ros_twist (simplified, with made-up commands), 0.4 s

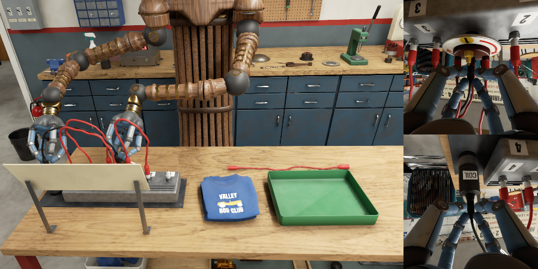R 774 -600 167, 81 12 -57, 33 71 63, 20, tips 0 -26 179, 26 0 179, 8 14 176, -14 -5 176. L 778 -310 182, 84 -16 -53, -25 74 -62, 20, tips 0 25 178, 25 0 179, 6 -14 176, -13 4 176. Base. Camera 1666 50 787, -86 -4 -51, -3 100 -3

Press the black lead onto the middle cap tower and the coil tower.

right_twist: {linear: {x: 0.000, y: 0.000, z: 0.000}, angular: {x: 0.00, y: 0.00, z: 0.00}}
right_gripper: {position: 0.005}
right_thumb: {thumb_x: 0.000, thumb_y: 0.000, thumb_z: 0.000}
right_index: {index_x: 0.000, index_y: 0.000, index_z: 0.000}
right_middle: {middle_x: 0.000, middle_y: 0.000, middle_z: 0.000}
right_ring: {ring_x: 0.000, ring_y: 0.000, ring_z: 0.000}
left_twist: {linear: {x: 0.000, y: 0.000, z: 0.000}, angular: {x: 0.00, y: 0.00, z: 0.00}}
left_gripper: {position: 0.034}
left_thumb: {thumb_x: 0.000, thumb_y: 0.000, thumb_z: 0.000}
left_index: {index_x: 0.000, index_y: 0.000, index_z: 0.000}
left_middle: {middle_x: 0.013, middle_y: -0.042, middle_z: 0.006}
left_ring: {ring_x: -0.035, ring_y: 0.010, ring_z: 0.002}
cmd_vel: {linear: {x: 0.000, y: 0.000}, angular: {z: 0.000}}
